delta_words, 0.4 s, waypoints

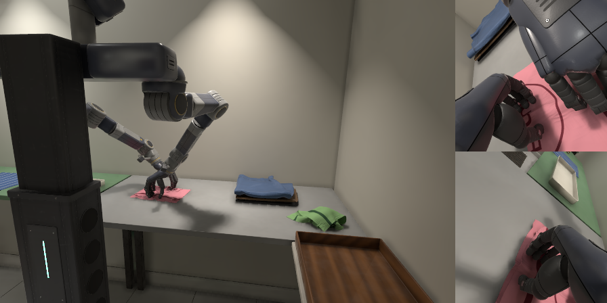R -338 463 1143, -2 100 0, -98 -2 19, 35, tips 15 23 124, 21 73 126, 4 73 126, -12 72 122, -28 73 109. L -313 464 1261, 2 100 0, -98 2 18, 36, tips 15 -23 124, 21 -74 125, 4 -73 125, -13 -72 122, -27 -73 110. Base. Camera 1259, 0 21 98, 100 -2 0

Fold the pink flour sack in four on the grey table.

R right 2 down 4 tipaway 0 close 28t501520495i500488497m500492498r500494500l500496500 L left 2 down 4 tipaway 0 close 31t502476495i499512498m500507499r500504500l500504500 B499500500
